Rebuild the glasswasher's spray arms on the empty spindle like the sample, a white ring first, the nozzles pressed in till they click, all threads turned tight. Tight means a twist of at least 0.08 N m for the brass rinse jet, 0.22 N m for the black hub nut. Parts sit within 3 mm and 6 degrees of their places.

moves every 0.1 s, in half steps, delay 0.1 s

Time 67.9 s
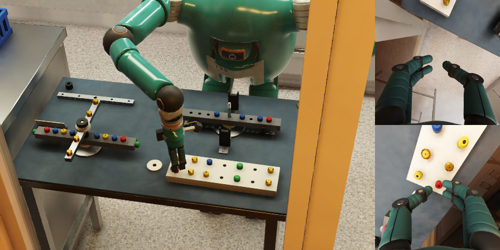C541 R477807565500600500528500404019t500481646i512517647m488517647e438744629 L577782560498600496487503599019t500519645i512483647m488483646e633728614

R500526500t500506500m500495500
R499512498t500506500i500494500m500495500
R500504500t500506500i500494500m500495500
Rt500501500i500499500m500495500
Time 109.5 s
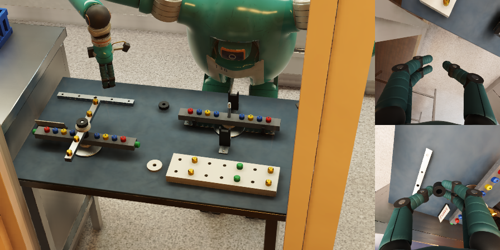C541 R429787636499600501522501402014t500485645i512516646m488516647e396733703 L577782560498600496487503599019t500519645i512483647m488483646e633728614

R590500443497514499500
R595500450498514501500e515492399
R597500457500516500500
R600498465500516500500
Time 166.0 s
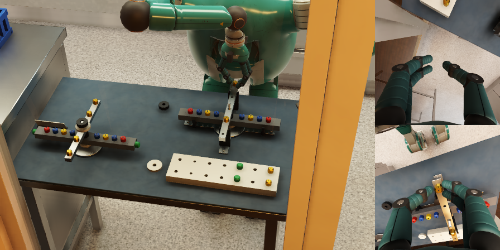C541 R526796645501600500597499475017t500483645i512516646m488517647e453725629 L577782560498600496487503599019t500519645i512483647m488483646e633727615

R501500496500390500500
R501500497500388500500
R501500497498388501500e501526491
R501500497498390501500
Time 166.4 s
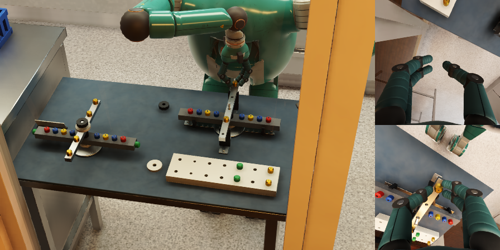C541 R526796644500600500585500553017t500483645i512516646m488517647e453731627 L577782560498600496487503599019t500519645i512483647m488483646e633727615

R502500499500388500500
R502500499501388502500e504522492
R502500499501390502500
R503500501500388500500
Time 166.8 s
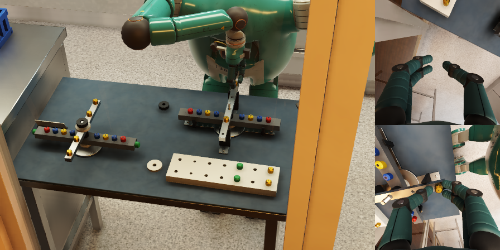C541 R526796644500600500519500598017t500483645i512516646m488517647e453736625 L577782560498600496487503599019t500519645i512483647m488483646e633727615

R503500501500388500500e502518495
R503500501500388500500
R502500499498390501500
R501500502500390500500
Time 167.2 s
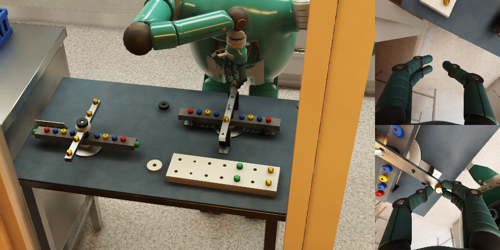C541 R527796644500600500441500581017t500483645i512516646m488517647e454741624 L577782560498600496487503599019t500519645i512483647m488483646e633727615

R501500502500390500500t500504500i500497500m500495499e503516497
R501500502500388500500t500505500i500496500m500494499
R501500502500396500500i500496500m500494500
R501500502500436500500t500499500i500496500m500501500
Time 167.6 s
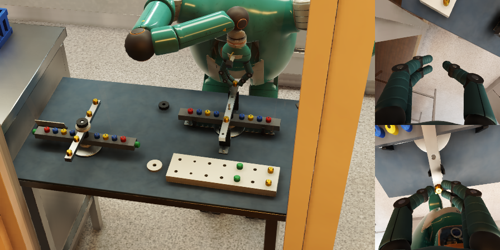C541 R527796644500600500403500523012t500485645i512514646m488514647e455744623 L577782560498600496487503599019t500519645i512483647m488483646e633727615

R500500500498476501500t500502499i500499499m500499499
Rt500507497i500496498m500497498
R500500500500500500500t500511496i500494498m500493498
R500500500500508500500i500494498
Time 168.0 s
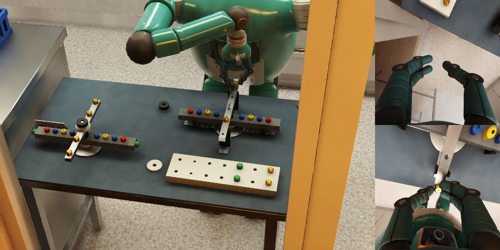C541 R527796645500600499400500493009t500487645i512513646m488513646e455745623 L577782560498600496487503599019t500519645i512483647m488483646e633727615

R499500498500546500500t500513494i500490496m500490496
R499500498500586500500t500514493i500489495m500489495
R499500498500606500500i500488495m500489495e491476503
R499498498500608500500t500514494m500489496
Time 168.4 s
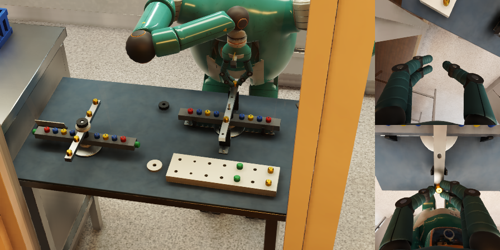C541 R527796644500600500403500526007t500488645i512512646m488511646e455744623 L577782560498600496487503599019t500519645i512483647m488483646e633727615

R497498499500610500500
R497500499499610498500
R498500501499610498500e494476506
R498498501500610500500
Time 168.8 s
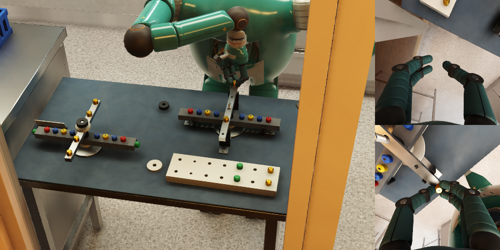C541 R526796644500600500461500592006t500488645i512512646m488511646e454738625 L577782560498600496487503599019t500519645i512483647m488483646e633727615

R500498500500610500500
R500500500500610500500e496476506
R498500501499610498500
R498500501499610498500
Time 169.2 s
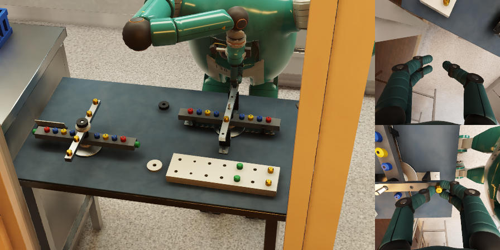C541 R526796644500600500540500592006t500488645i512512646m488511646e453733626 L577782560498600496487503599019t500519645i512483647m488483646e633727615

R498500501500610500500t500515493i500488495m500489495e499470509
R498498501500610500500t500514494i500489496m500489496
R499498503500610500500
R499500503500610500500
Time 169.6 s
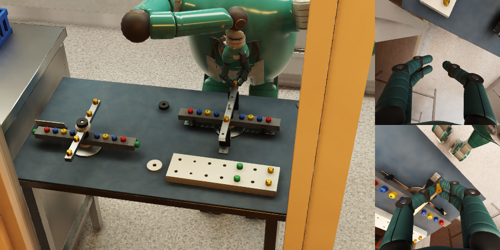C541 R526796644500600500594500535006t500488645i512512646m488511646e453727628 L577782560498600496487503599019t500519645i512483647m488483646e633727615

R501500502500610500500t500516493i500487495m500488495e503472509
R501500502499610498500t500515493i500488495
R503498501499612498500t500514493m500489495
R503498501500610500500e507466513
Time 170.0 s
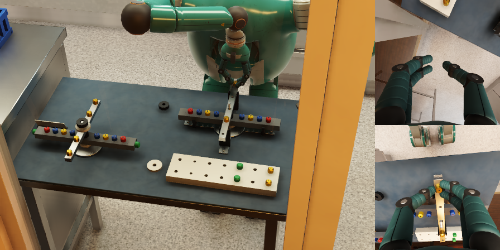C541 R526796645500600500590500456006t500488645i512512646m488511646e454722630 L577782560498600496487503599019t500519645i512483647m488483646e633727615

R502500499500610500500
R502500499499608498500t500514494
R503500501499610498500e507470514
R502500499500610500500
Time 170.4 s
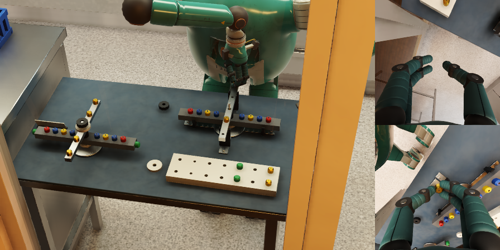C541 R526796645500600500540500408006t500488645i512512646m488511646e455717632 L577782560498600496487503599019t500519645i512483647m488483646e633727615

R502498499500610500500t500515493m500489495
R502498499500612500500t500511495i500492497m500492497e510466518
R502500499499610498500t500504498i500497499m500497499
R502500499500602500500t500499500i500501500m500501500
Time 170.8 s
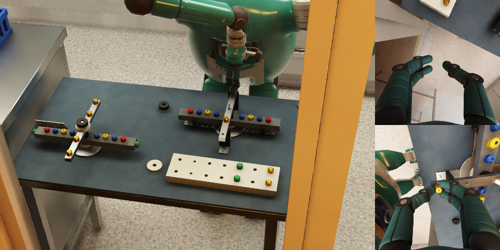C541 R526796645500600500451500413007t500488645i512512646m488511646e458708636 L577782560498600496487503599019t500519645i512483647m488483646e633727615

R500500500500566500500t500498500i500502500m500502500
R500500500500518500500t500497500i500503500m500503500
R498500501500458500500e494508496
R498500501500414500500
